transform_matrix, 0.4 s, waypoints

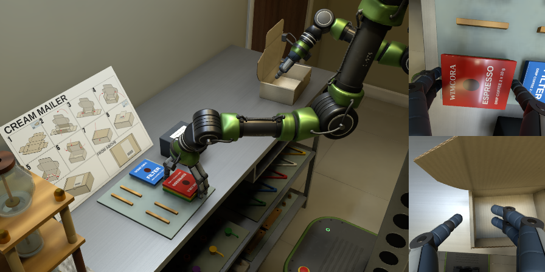R 459 -118 129, 50 5 -87, 12 -99 0, 48, tips 0 -33 146, 12 32 146, -12 32 146. L 454 518 34, -1 7 -100, 100 3 0, 114, tips 0 66 146, 12 -64 147, -12 -65 147. Base. Camera -119 1242 891, 46 -66 -59, -82 -57 0
right matrix: 0.859 0.117 0.498 0.459 0.103 -0.993 0.055 -0.118 0.501 0.004 -0.866 0.129; gripper: 0.048; thumb: 0.000 -0.033 0.146; index: 0.012 0.032 0.146; middle: -0.012 0.032 0.146
left matrix: -0.032 0.999 -0.007 0.454 0.997 0.032 0.073 0.518 0.073 -0.005 -0.997 0.034; gripper: 0.114; thumb: 0.000 0.066 0.146; index: 0.012 -0.064 0.147; middle: -0.012 -0.065 0.147
base: 0.000 0.000 0.000

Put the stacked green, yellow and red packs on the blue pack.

right gripper: 0.049; thumb: 0.000 -0.034 0.146
left matrix: -0.032 0.999 -0.007 0.454 0.997 0.032 0.073 0.518 0.073 -0.005 -0.997 0.031; gripper: 0.098; thumb: 0.000 0.055 0.146; index: 0.012 -0.054 0.147; middle: -0.012 -0.053 0.147
